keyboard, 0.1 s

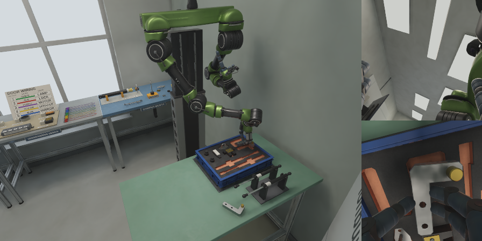R 372 810 1044, -1 100 -1, 30 -1 -96, 16, tips 0 -16 145, 12 17 146, -12 17 146. L 231 292 1139, -23 -85 -48, -39 -37 85, 126, tips 0 75 145, 12 -74 147, -12 -74 147. Base. Camera 930, -3 51 86, 100 7 0

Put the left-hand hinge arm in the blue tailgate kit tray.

R> f3 w1 q1 x15
